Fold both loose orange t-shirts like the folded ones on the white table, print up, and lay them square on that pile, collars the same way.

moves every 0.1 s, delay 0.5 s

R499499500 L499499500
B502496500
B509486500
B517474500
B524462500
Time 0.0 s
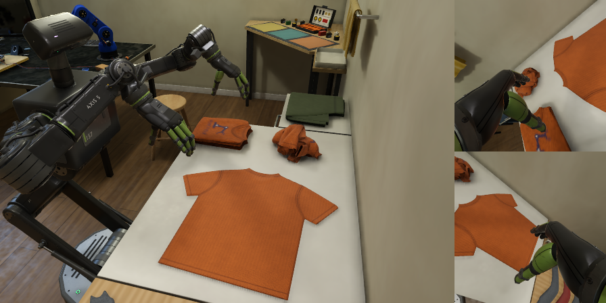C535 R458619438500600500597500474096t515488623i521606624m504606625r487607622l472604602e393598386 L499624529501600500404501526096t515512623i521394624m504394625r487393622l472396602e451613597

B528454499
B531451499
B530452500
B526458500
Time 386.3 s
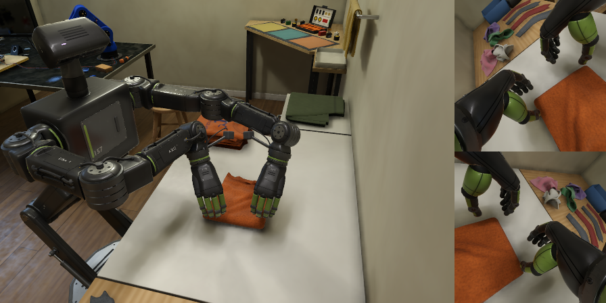C535 R488667430508599514532511406050t514515624i522579625m504579625r487580622l472582609e428613388 L521668429493599515538489592049t514485624i521422625m504421625r487421622l472419609e487619498

B493541455
B495529468
B498515484
hold
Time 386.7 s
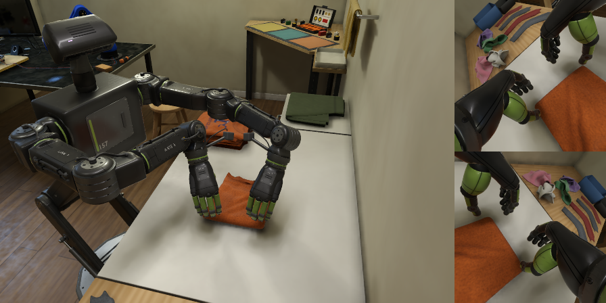C535 R486667435510599512519510402050t514515624i522579625m504579625r487580622l472582609e422613402 L519667429495599515550490586049t514485624i521422625m504421625r487421622l472419609e495619502

hold
hold
hold
hold
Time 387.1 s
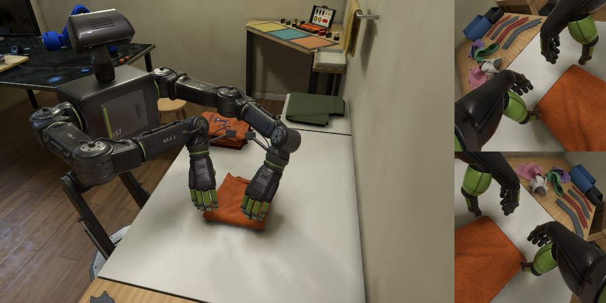C535 R485667437511599511507510401050t514515624i522579625m504579625r487580622l472582609e417613410 L516668428496599516560490579049t514485624i521422625m504421625r487421622l472419609e500619503

hold
hold
hold
hold
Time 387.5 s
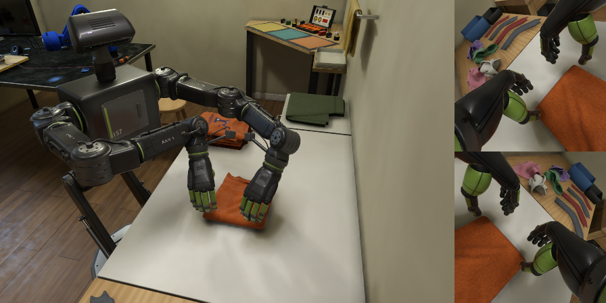C535 R484667436512599511507511401050t514515624i522579625m504579625r487580622l472582609e417613410 L516668427497599516560489579049t514485624i521422625m504421625r487421622l472419609e500619503

R500502502 L499502503
R501505503 L499505505
R502510505 L500509507
R503513506 L500512508
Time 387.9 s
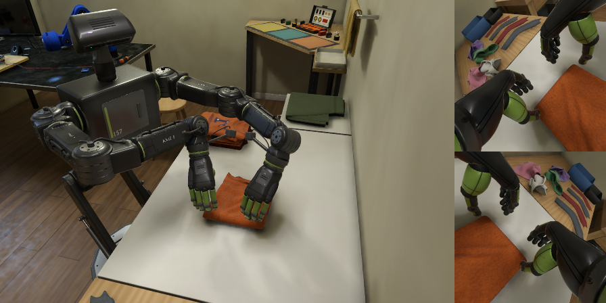C535 R485667437511599511507510401050t514515624i522579625m504579625r487580622l472582609e417613410 L516668428497599516560489579049t514485624i521422625m504421625r487421622l472419609e500619503

R503516506 L500516508
R503518505 L499519507
R501520504 L499520505
R500520502 L499519502
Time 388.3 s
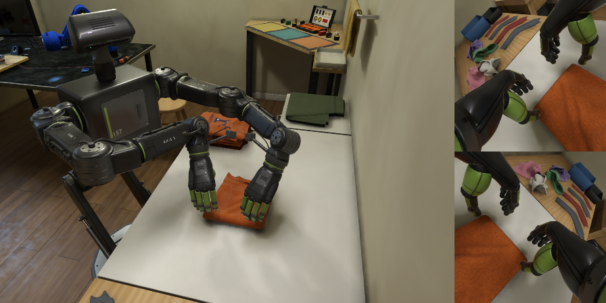C535 R485668438511599511507511401050t514515624i522579625m504579625r487580622l472582609e418614411 L516669428497599516560489579049t514485624i521422625m504421625r487421622l472419609e501620504

R499518500 L499518501
R499515500 L498515500
R498511500 L498511500
R498508500e501501501 L498507501
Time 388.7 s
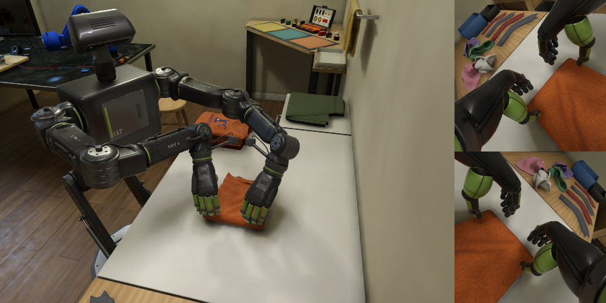C535 R487675440511599511507511401050t514515624i522579625m504579625r487580622l472582609e420618413 L517676431497599516560489579049t514485624i521422625m504421625r487421622l472419609e504624508

R499504500e501499501 L498504501
L499501501t501500500
hold
Rt501500500
